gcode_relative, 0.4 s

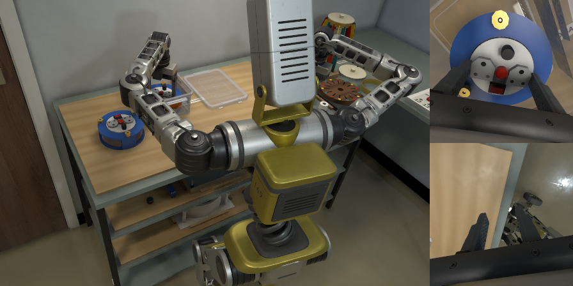R 369 -311 984, 0 0 -100, -80 -60 0, 42. L 592 189 907, 1 0 -100, -54 -84 -1, 89. Base. Camera -575 423 1705, 69 -28 -66, -32 -95 7

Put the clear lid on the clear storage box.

T2 G91 G1 X0.0 Y-0.1 Z3.5 A0.0 B0.0 C0.0 S100.5
